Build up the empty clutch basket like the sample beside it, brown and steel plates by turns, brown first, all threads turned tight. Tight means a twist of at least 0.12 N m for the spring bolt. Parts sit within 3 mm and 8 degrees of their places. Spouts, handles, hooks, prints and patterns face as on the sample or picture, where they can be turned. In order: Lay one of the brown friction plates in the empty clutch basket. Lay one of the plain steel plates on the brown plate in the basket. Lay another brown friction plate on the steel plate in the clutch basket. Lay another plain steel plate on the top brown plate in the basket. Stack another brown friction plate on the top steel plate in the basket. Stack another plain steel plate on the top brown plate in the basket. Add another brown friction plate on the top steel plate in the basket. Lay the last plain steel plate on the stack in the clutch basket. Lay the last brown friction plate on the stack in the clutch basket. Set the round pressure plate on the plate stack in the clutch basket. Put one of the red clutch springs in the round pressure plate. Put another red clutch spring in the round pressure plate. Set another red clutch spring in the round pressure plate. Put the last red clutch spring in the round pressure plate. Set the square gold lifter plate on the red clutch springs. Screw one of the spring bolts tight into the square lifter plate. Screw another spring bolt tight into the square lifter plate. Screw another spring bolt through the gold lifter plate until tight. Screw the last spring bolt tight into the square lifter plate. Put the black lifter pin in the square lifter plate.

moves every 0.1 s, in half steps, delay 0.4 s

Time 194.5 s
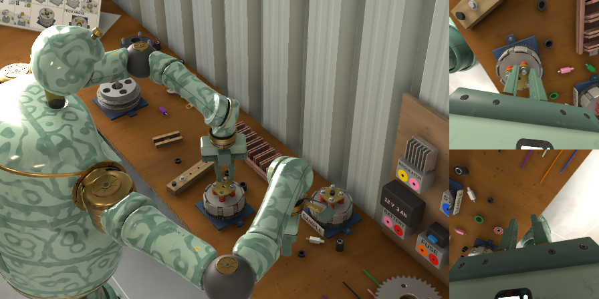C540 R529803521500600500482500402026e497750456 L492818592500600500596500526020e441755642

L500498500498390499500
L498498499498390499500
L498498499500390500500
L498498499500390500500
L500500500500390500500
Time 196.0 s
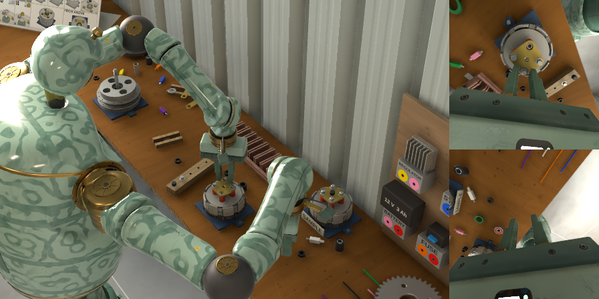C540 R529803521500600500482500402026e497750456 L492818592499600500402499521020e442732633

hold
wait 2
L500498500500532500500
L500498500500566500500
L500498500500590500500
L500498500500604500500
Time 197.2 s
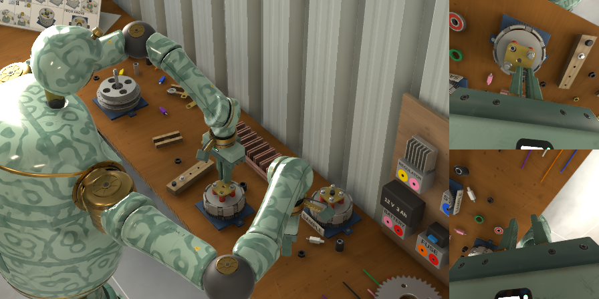C540 R529803521500600500482500402026e497750456 L492818592499600500451500587008e442740638

L500498500500610500500
L500498500500610500500
L500498500500610500500
L500500500500610500500
L500500500500610500500
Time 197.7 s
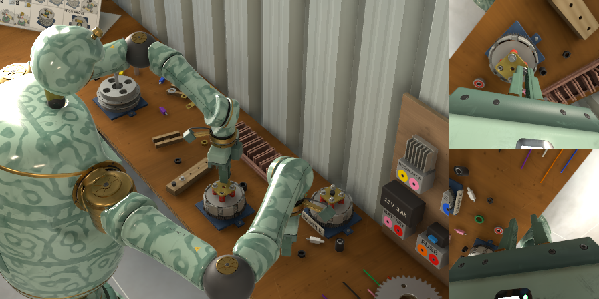C540 R529803521500600500482500402026e496750455 L492818592499600500550500587008e441750641

L500500500500610500500
L500500500500610500500
L500500500500610500500
L498500499500610500500
L498500499500610500500
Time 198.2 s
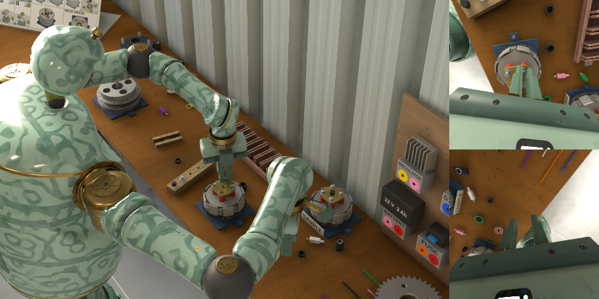C540 R529803521500600500482500402026e497750456 L492818592500600500600500501008e440759642

L498500499500610500500
L498500499500610500500
L498500499500610500500
L497500501500610500500
L497500501500608500500
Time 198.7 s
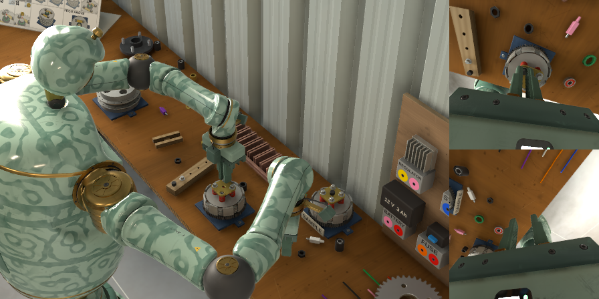C540 R529803521500600500482500402026e497750456 L492818592500600499552500414008e440767641

L497500501500598500500
L497500501500584500500
L497500501500556500500
L499500502500530500512
L499500502502512501500
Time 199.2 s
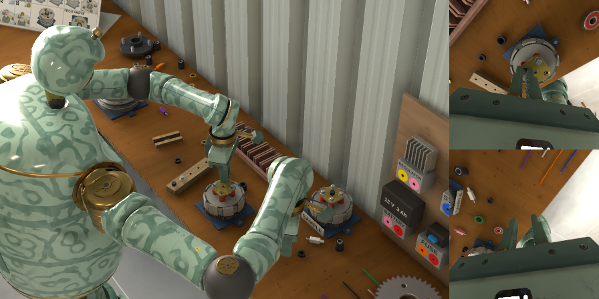C540 R529803521500600500482500402026e497750456 L492818591499600499449499414008e439774639

hold
L498498499500500500500
L498498499498494499500
L498498499500458500500
L500500500500422500500
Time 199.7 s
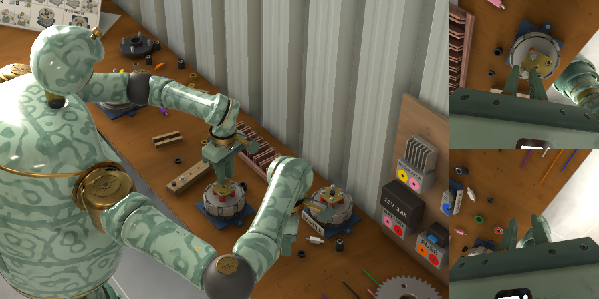C540 R529803521500600500482500402026e497750456 L492818592499600500432499427020e439776638

L500498500501400498500
L498498499501392498500e503478508
L498498499500390500500
L498500499498390499500
L500498500500390500500
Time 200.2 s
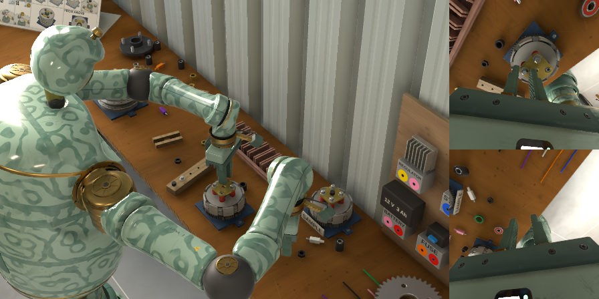C540 R529803521500600500482500402026e497750456 L492818592500600500475500403020e439772640

L500498500500390500500
L498498499500388500500
L498498499500388500500
L500498500500390500500
L500498500500390500500
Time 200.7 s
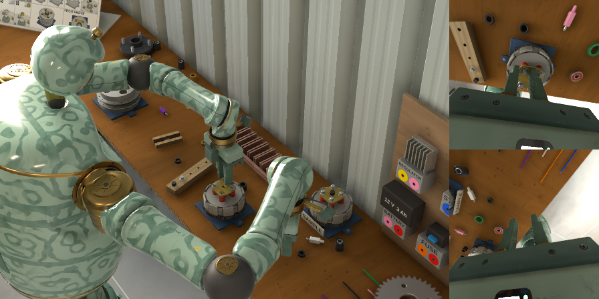C540 R529803521500600500482500402026e497750456 L492818592500600500578500438020e440764642

L498498499500390500500
L498498499500390500500
L498498499498390499500
L500498500499390497500
L500500500500388500500
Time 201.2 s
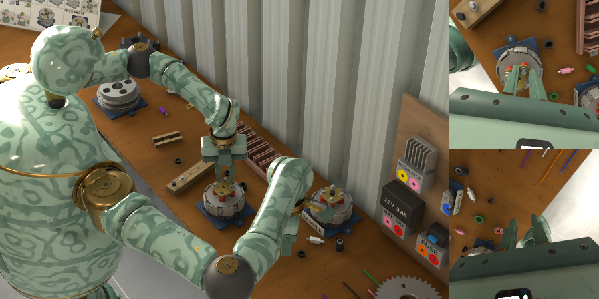C540 R529803521500600500482500402026e497750456 L492818592499600500596501526020e441755642

L498500499500388500500
L498498499500390500500
L498498499500390500500
L500498500500390500500
L500498500498390499500
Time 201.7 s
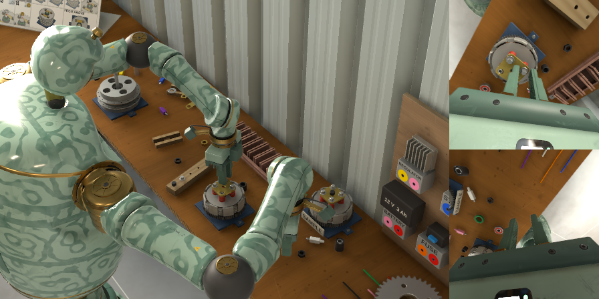C540 R529803521500600500482500402026e497750456 L492819592499600500525500597020e441746640

L500498500498390499500
L498498499500392500500
L498498499500404500500
L498498499500424500500
L500500500500456500500
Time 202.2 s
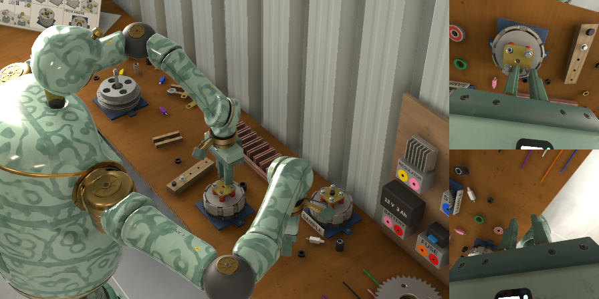C540 R529803521500600500482500402026e497750456 L492818592499600499430500571020e442737637

L500498500
hold
L498498499500502500480
L498500499
hold
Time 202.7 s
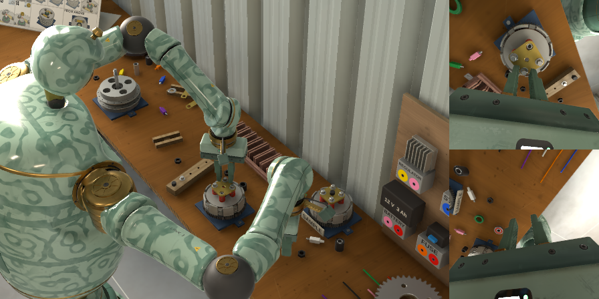C540 R529803521500600500482500402026e497750456 L492818592499600500402499522020e442732634

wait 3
L500500500500532500500
L500500500500566500500
L500500500500590500500
L500500500500604500500
L500500500500610500500
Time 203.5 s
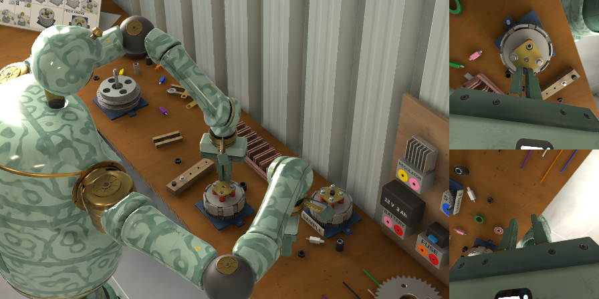C540 R529803521500600500482500402026e497750456 L492818592499600500405499531008e442733634

L500500500500610500500
L500500500500610500500
L500500500500610500500
L500500500500610500500
L500500500500610500500
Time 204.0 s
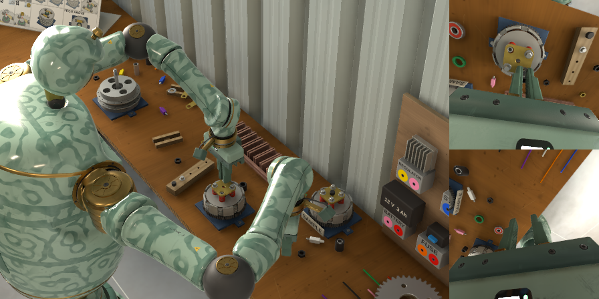C540 R529803521500600500482500402026e496750455 L492818592499600500461500592008e441743639

L500500500499610502500
L500500500499610502500
L500500500500610500500
L500500500500608500500
L500500500500610500500
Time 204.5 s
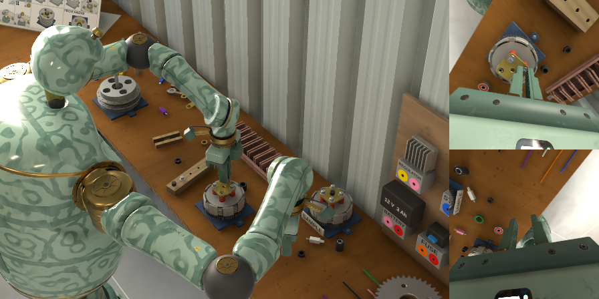C540 R529803521500600500482500402026e497750456 L492818592499600500567501574008e441752642

L500500500500610500500
L500500500500610500500
L500502500500610500500
L500502500500610500500
L500502500500610500500
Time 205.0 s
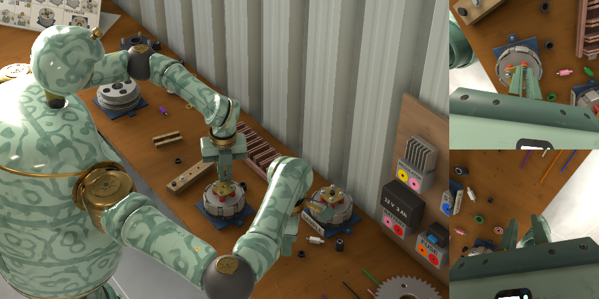C540 R529803521500600500482500402026e497750456 L492818592499600500600501490008e440761642

L497502501500610500500
L497502501500610500500
L497502501499610502500
L499502502499608502500
L499502502500598500500
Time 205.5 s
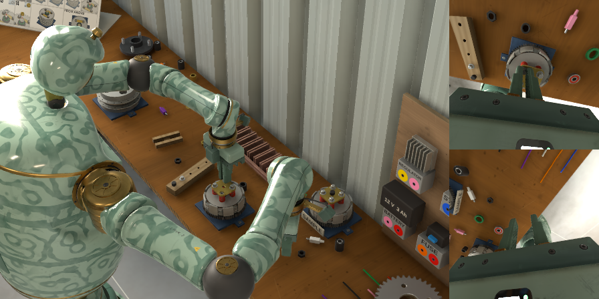C540 R529803521500600500482500402026e497750456 L492818592499600500542500409008e440769641

L499502502500584500500
L499502502500556500500
L499502502500530500512
L499502502500512500500
L498500499500498500500
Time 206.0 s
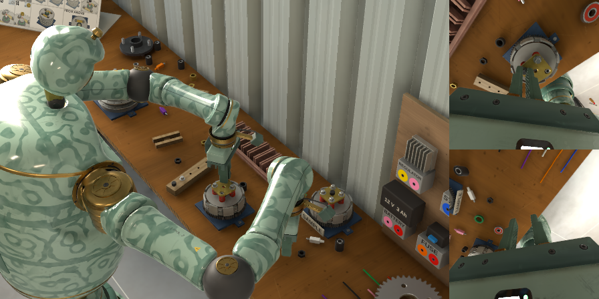C540 R529803521500600500482500402026e497750456 L492818592499600500443499418008e439775639

L497498497500464500500
L499498497500428500500
L500498500500410500500
L499500502500402500500
L497498501500400500500
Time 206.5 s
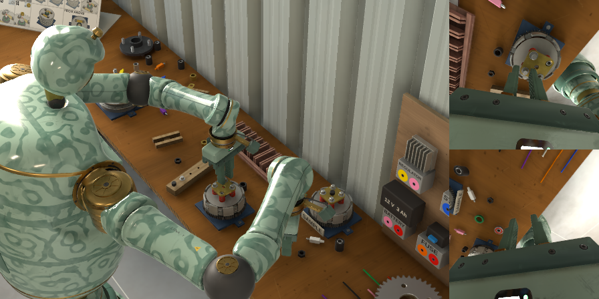C540 R529803521500600500482500402026e497750456 L492819592499600500436499423020e439775639

L498498499500400500500e502480505
L498498499500400500500
L501498498500400500500
L500500500500400500500
L498500499500402500500
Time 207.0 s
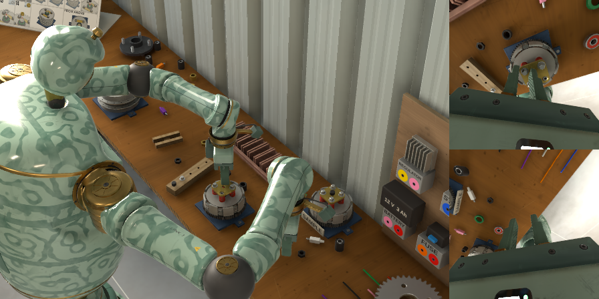C540 R529803521500600500482500402026e497750456 L492819592499600500527500404020e439769641

L498498499501414498500
L498498499501432498500
L500498500500460500500
hold
hold
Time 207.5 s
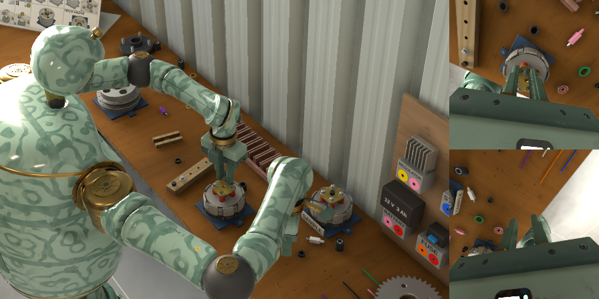C540 R529803521500600500482500402026e497750456 L492819592499600500589501455020e440761642

L498500499500500500480
hold
hold
hold
hold
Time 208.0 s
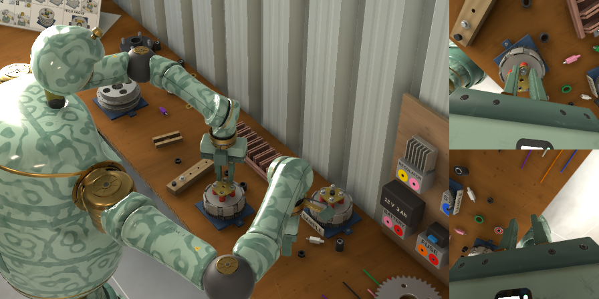C540 R529803521500600500482500402026e497750456 L492819592499600500598501478020e440760642

hold
L498498499500524500500
L498498499500550500500
L498498499500568500500
L498498499500576500500
L498498499499580502500
L498498499499580502500
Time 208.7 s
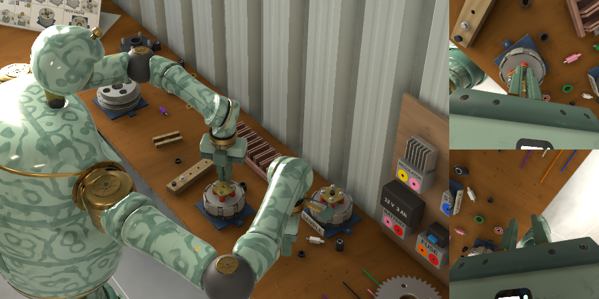C540 R529803521500600500482500402026e497750456 L492819592499600500592501461008e440761642

L498498499500572500500
L498498499500564500500
L497498501500562500500
L497498501500564500500
L497498501500560500500
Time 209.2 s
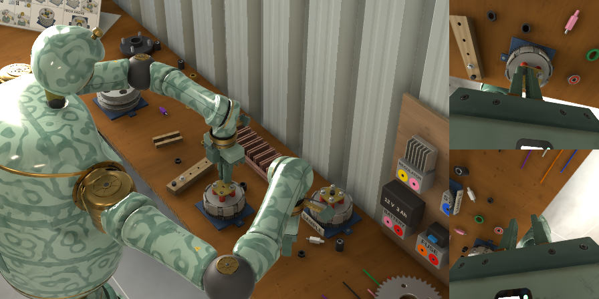C540 R529803521500600500482500402026e497750456 L492819592499600500549500413008e440767641

L497498501500556500500
L497498501500554500500
L497498501500552500500
L497498501500548500500e496520494
L497498501500544500500
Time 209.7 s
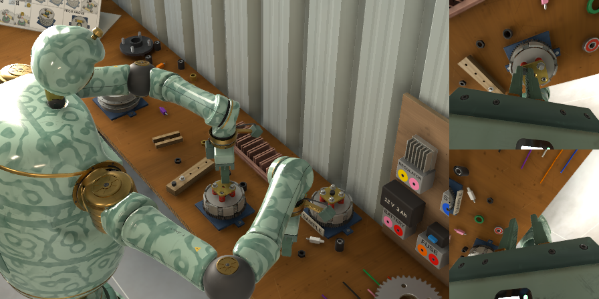C540 R529803521500600500482500402026e496750455 L492819592499600500493500400008e439771640

L497498501500544500500
L497498501500542500500
L497498501500532500500
L498498499500486500500
hold
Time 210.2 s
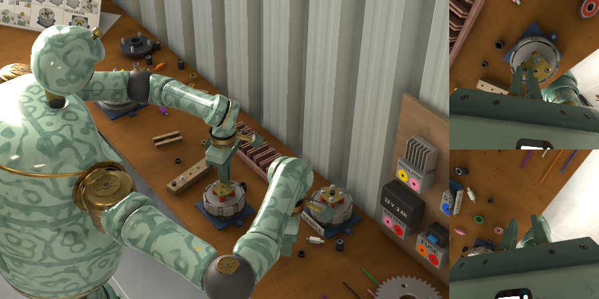C540 R529803521500600500482500402026e497750456 L492819591500600500450499414008e438775639

hold
L498498499500500500500
hold
L498498499500506500500
L498498499500516500500
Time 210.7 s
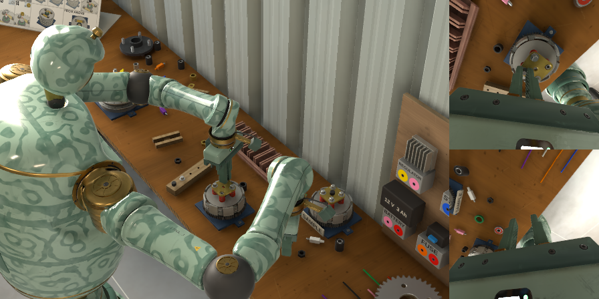C540 R529803521500600500482500402026e497750456 L492819591500600499445499417008e438775639

L498498499500520500500
hold
hold
hold
hold
L498498499500502500500
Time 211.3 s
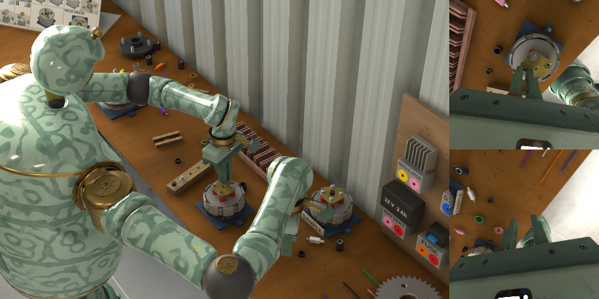C540 R529803521500600500482500402026e497750456 L492819592500600499437499422008e438776638

hold
hold
L498498499500502500512
hold
hold
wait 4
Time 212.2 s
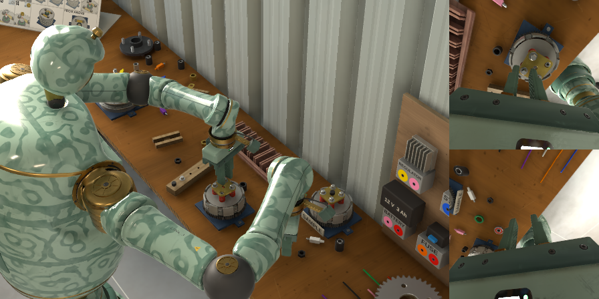C540 R529803521500600500482500402026e496750455 L492818591500600499436499423020e438776638

hold
hold
L499500502
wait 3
L498486499
L496472500500496500500
L486458507501480498500
L474454515500460500500
L455468527500432500500
L439490538500406500503
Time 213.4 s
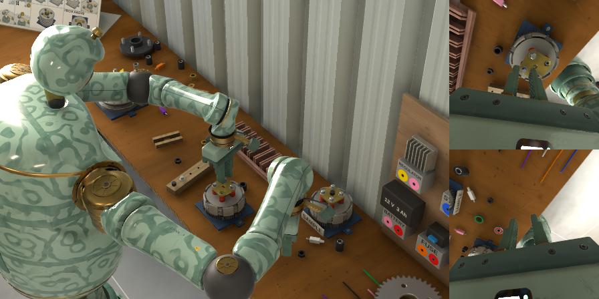C540 R529803521500600500482500402026e497750456 L491815592500600499439499421020e439774639

L431506543500394500500e458472571
L428516544497392501500
L431530543499394502500
L434544540499398502500
L445560534499414502500
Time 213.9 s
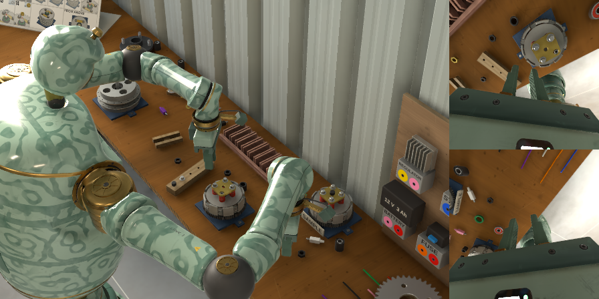C540 R529803521500600500482500402026e497750456 L477810601501600500511500401023e432763654

L459568526499436502500
L474556515500462500500
L489538506500484500500
L497518501
hold
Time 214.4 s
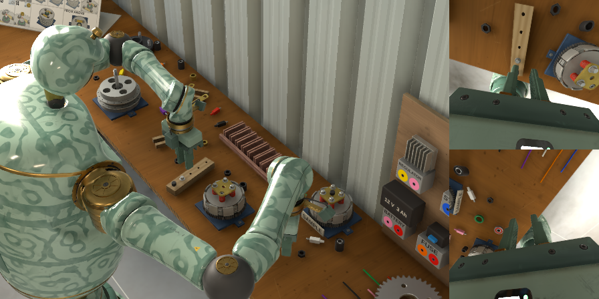C540 R529803521500600500482500402026e496750455 L464823609500600500575500434023e420764667

hold
L498508499e500514496
L499520497
L499522497
L500518500502500501500
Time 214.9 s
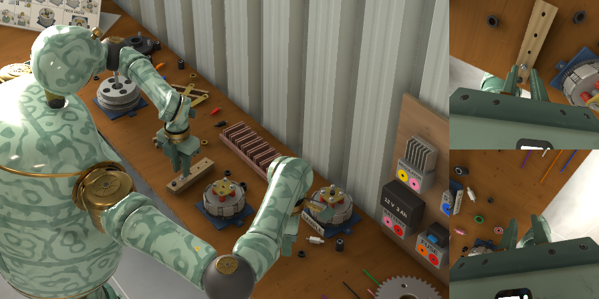C540 R529803521500600500482500402026e497750456 L462829610500600500579500439023e418768668

hold
L498502499
L498500499500500500478
hold
hold
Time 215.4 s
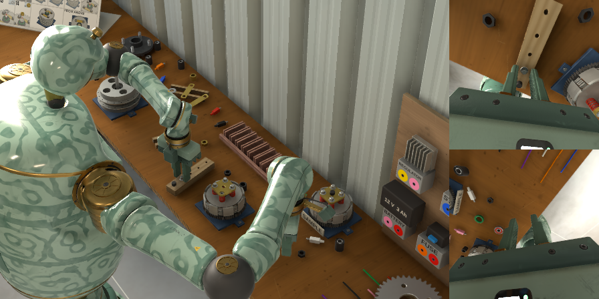C540 R529803521500600500482500402026e497750456 L462833610499600501579501439023e418772667

hold
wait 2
L500484500
L500464500
L498436499500498500500
L502416496500492500500
